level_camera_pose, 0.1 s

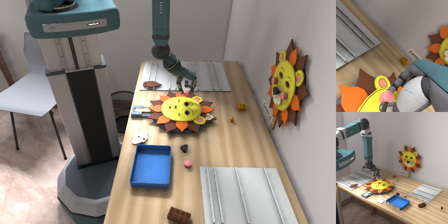R 84 615 919, 0 100 0, 100 0 1, 10, tips 15 29 124, 15 64 125, 7 45 63. Base. Camera 695, 0 62 78, 100 0 0
R521654480500600500600500501010t500500500i500500500m500500500 B500500500

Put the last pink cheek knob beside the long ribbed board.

R532654485500600500600500505000t501510497i501491497
